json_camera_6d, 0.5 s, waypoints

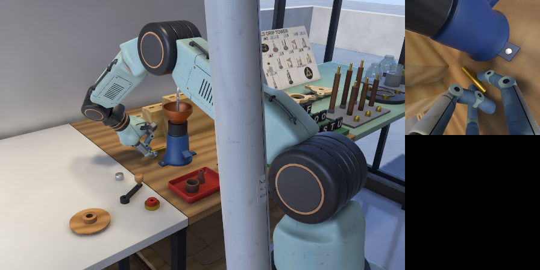R -156 43 1172, 50 51 70, -60 79 -14, 28, tips 0 28 103, 17 9 147, -16 9 146. Base. Camera 552, 3 -91 -42
{"arm": {"position": [-0.156, 0.043, 1.172], "rotation": [0.625, 0.349, -0.698, -0.599, 0.788, -0.143], "gripper": 0.028, "thumb": [0.000, 0.028, 0.103], "index": [0.017, 0.009, 0.147], "middle": [-0.016, 0.009, 0.146]}, "base": [0.000, 0.000, 0.000]}

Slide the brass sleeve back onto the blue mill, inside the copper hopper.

{"arm": {"position": [-0.156, 0.043, 1.172], "rotation": [0.625, 0.349, -0.698, -0.599, 0.788, -0.143], "gripper": 0.020, "thumb": [0.000, 0.028, 0.103], "index": [0.011, 0.006, 0.148], "middle": [-0.012, 0.007, 0.148]}, "base": [0.000, 0.000, 0.000]}
